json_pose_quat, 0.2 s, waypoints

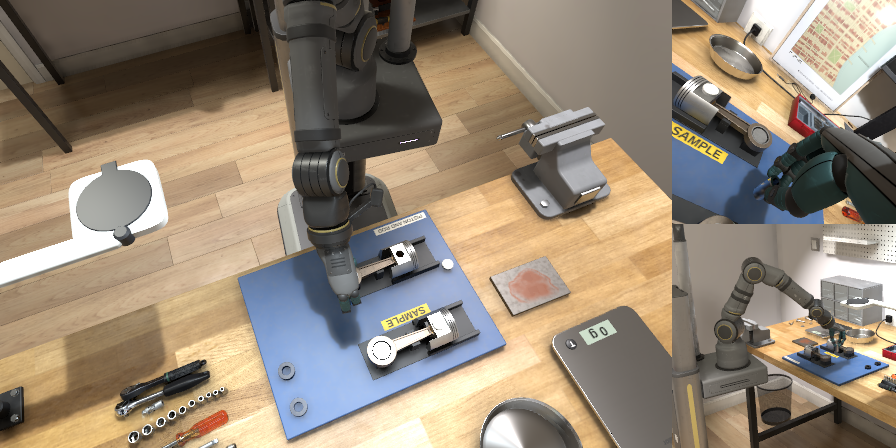R 512 -106 104, 1 6 -100, 99 -10 1, 5, tips 12 29 104, 21 48 106, 5 46 105. Base. Camera 764 -169 766, -50 10 -86, 23 97 -3
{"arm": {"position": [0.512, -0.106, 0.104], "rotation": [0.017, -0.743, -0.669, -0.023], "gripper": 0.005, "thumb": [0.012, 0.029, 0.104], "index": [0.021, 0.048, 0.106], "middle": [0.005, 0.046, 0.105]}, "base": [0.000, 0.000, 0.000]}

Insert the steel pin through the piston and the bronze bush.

{"arm": {"position": [0.475, -0.046, 0.124], "rotation": [0.017, -0.694, -0.719, -0.015], "gripper": 0.000, "thumb": [0.014, 0.042, 0.100], "index": [0.019, 0.039, 0.103], "middle": [0.005, 0.041, 0.103]}}
